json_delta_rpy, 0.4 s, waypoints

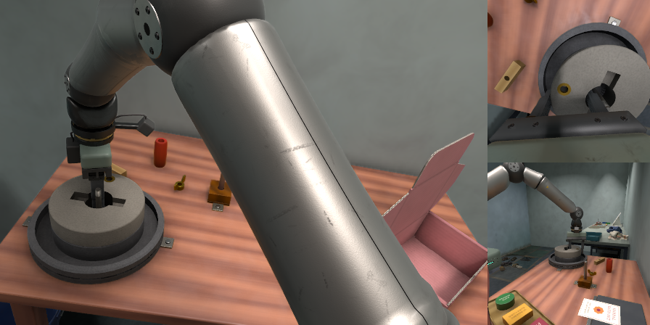R 496 410 864, 0 0 -100, -92 -39 0, 62. Camera -54 196 1363, 82 -7 -56, 4 -98 18

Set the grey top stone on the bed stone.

{"arm": {"position": {"x": -0.9, "y": -1.1, "z": 15.9}}}
